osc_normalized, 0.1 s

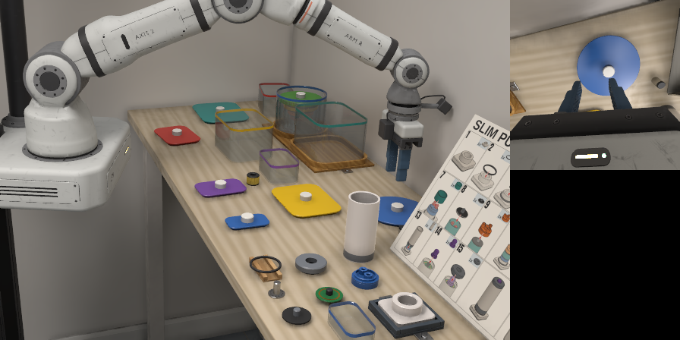R 770 16 88, 0 0 -100, 26 -97 0, 44. Base. Camera 490 -1417 671, -1 92 -38, 100 3 4

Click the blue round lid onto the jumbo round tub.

[0.024, -0.047, -0.077, 0.000, 0.000, 0.000, 0.21, 0.000, 0.000, 0.000]
